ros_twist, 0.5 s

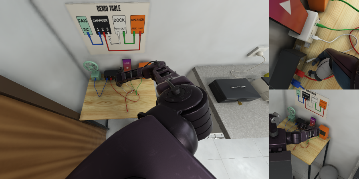R 560 -235 900, 83 28 -48, -33 -45 -83, 9, tips 12 24 104, 13 54 105, 5 37 62, -8 35 54, -18 33 48. Base. Head -42 60. Camera 100 -48 1559, 37 -33 -87, -67 -74 0

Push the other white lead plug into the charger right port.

twist: {linear: {x: 0.006, y: -0.001, z: -0.005}, angular: {x: -0.94, y: 0.42, z: 0.48}}
gripper: {position: 0.010}
thumb: {thumb_x: 0.000, thumb_y: 0.000, thumb_z: 0.000}
index: {index_x: 0.000, index_y: 0.000, index_z: 0.000}
middle: {middle_x: 0.000, middle_y: 0.000, middle_z: 0.000}
ring: {ring_x: 0.000, ring_y: -0.002, ring_z: 0.002}
little: {little_x: -0.001, little_y: -0.001, little_z: 0.004}
cmd_vel: {linear: {x: 0.000, y: 0.000}, angular: {z: 0.000}}
head: {pan: 0.00, tilt: 0.00}
